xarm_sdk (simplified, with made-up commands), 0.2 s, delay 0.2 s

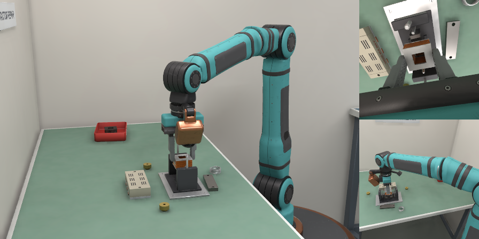R 487 400 949, 0 0 -100, -100 -8 0, 47. Camera 649 1530 1359, -13 -96 -26, -99 14 0
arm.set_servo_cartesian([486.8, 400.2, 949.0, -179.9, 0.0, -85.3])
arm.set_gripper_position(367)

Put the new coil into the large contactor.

arm.set_servo_cartesian([486.9, 399.7, 937.6, -179.9, 0.1, -85.3])
arm.set_gripper_position(305)
